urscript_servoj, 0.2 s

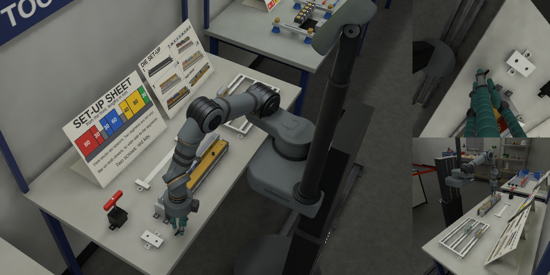R joints 11 -86 61 96 -7 27 -99, 315 347 877, 0 0 -100, 22 98 0, 28. Torso joints 885. Base. Camera -223 1033 2295, 36 -58 -73, -85 -53 0
servoj([0.1927, -1.5033, 1.0585, 1.6834, -0.1232, 0.4641, -1.7203])
rq_move(199)
set_torso([0.885])
set_base([0.000, 0.000, 0.0000])

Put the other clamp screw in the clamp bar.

servoj([0.1931, -1.5034, 1.0867, 1.6743, -0.1170, 0.4391, -1.7142])
